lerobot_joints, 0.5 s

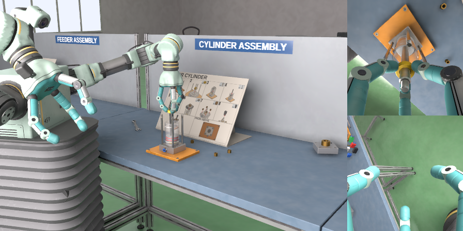R joints 151 83 -112 115 -130 109 4, 445 -481 308, 65 -11 -75, -74 13 -66, 86, tips 0 -51 147, 45 25 147, -45 25 147. L joints 109 43 -91 102 -116 122 72, 478 217 178, 0 -1 -100, 60 80 -1, 23, tips 0 20 146, 17 -10 146, -17 -10 146. Torso joints 247. Base. Camera 803 -1148 504, -22 94 -24, 97 22 -2
{"right_j1.pos": 151.1, "right_j2.pos": 82.5, "right_j3.pos": -112.3, "right_j4.pos": 115.1, "right_j5.pos": -129.6, "right_j6.pos": 109.4, "right_j7.pos": 4.4, "right_grip.pos": 61, "right_thumb_x.pos": 0.0, "right_thumb_y.pos": -50.8, "right_thumb_z.pos": 146.5, "right_index_x.pos": 44.7, "right_index_y.pos": 25.2, "right_index_z.pos": 147.0, "right_middle_x.pos": -44.6, "right_middle_y.pos": 25.3, "right_middle_z.pos": 146.9, "left_j1.pos": 108.8, "left_j2.pos": 42.9, "left_j3.pos": -90.6, "left_j4.pos": 102.0, "left_j5.pos": -115.8, "left_j6.pos": 122.0, "left_j7.pos": 71.7, "left_grip.pos": 16, "left_thumb_x.pos": 0.0, "left_thumb_y.pos": 19.7, "left_thumb_z.pos": 146.2, "left_index_x.pos": 16.8, "left_index_y.pos": -10.3, "left_index_z.pos": 146.1, "left_middle_x.pos": -17.0, "left_middle_y.pos": -9.8, "left_middle_z.pos": 146.0, "t1.pos": 246.8, "forward.pos": 0.0, "left.pos": 0.0, "turn_left.pos": 0.0}

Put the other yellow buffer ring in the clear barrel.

{"right_j1.pos": 151.2, "right_j2.pos": 82.5, "right_j3.pos": -112.3, "right_j4.pos": 115.1, "right_j5.pos": -129.6, "right_j6.pos": 109.4, "right_j7.pos": 4.4, "right_grip.pos": 61, "right_thumb_x.pos": 0.0, "right_thumb_y.pos": -51.3, "right_thumb_z.pos": 146.7, "right_index_x.pos": 44.5, "right_index_y.pos": 25.0, "right_index_z.pos": 147.0, "right_middle_x.pos": -45.2, "right_middle_y.pos": 25.3, "right_middle_z.pos": 147.0, "left_j1.pos": 108.5, "left_j2.pos": 43.0, "left_j3.pos": -90.5, "left_j4.pos": 102.3, "left_j5.pos": -116.0, "left_j6.pos": 121.6, "left_j7.pos": 72.0, "left_grip.pos": 7, "left_thumb_x.pos": 0.0, "left_thumb_y.pos": 18.7, "left_thumb_z.pos": 146.2, "left_index_x.pos": 15.8, "left_index_y.pos": -10.3, "left_index_z.pos": 146.1, "left_middle_x.pos": -16.0, "left_middle_y.pos": -9.8, "left_middle_z.pos": 146.0, "t1.pos": 246.8, "forward.pos": -0.1, "left.pos": 0.0, "turn_left.pos": 0.0}
